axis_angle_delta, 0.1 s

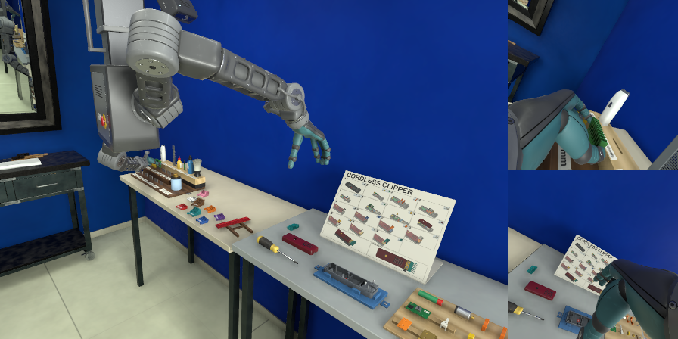R 392 -509 1281, 0 0 -100, 100 0 0, 96, tips 15 -12 123, 21 106 124, 4 106 125, -13 107 122. L 320 793 956, 90 22 -38, 19 -97 -13, 27, tips 14 -18 124, 15 -76 125, 6 -45 62, -11 -43 56. Base. Camera -246 -1175 1534, 53 79 -30, 83 -55 3

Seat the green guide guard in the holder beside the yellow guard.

right position: 0.0 0.0 0.0
left position: -0.1 0.2 -0.4; rotation: -0.98 -0.08 -0.15 3.2; gripper: 1.2; thumb: 0.1 -1.3 -0.2; index: 0.2 1.3 -0.2; middle: 0.0 0.0 0.0; ring: 0.0 0.0 0.0
base: 0.0 0.0 0.0
